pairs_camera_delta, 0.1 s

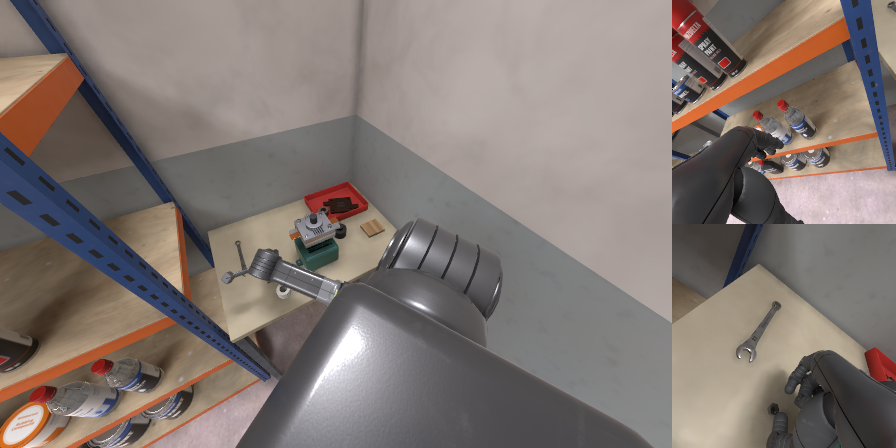R -241 173 792, 0 68 74, -40 -67 62, 13, tips 17 27 106, 17 66 107, 7 44 74, -10 40 66, -21 39 60. L -394 440 377, 0 67 74, 80 44 -40, 96, tips 15 12 123, 21 -106 124, 4 -106 125, -13 -107 122, -28 -104 102. Base. Head -58 47. Camera 717, 0 -68 -74

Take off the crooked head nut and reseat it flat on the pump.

R: position x=-2 y=+5 z=+4 rotation rx=+0.0 ry=-3.4 rz=-3.7 grip=+1 thumb thumb_x=+0 thumb_y=+0 thumb_z=+0 index index_x=+0 index_y=+0 index_z=+0 middle middle_x=+0 middle_y=+0 middle_z=+0 ring ring_x=+0 ring_y=+0 ring_z=+0 little little_x=-1 little_y=+0 little_z=+0 | L: position x=+0 y=+0 z=+0 | base forward=+0 left=+0 turn_left=+0.0 | head pan=+0.1 tilt=+0.0
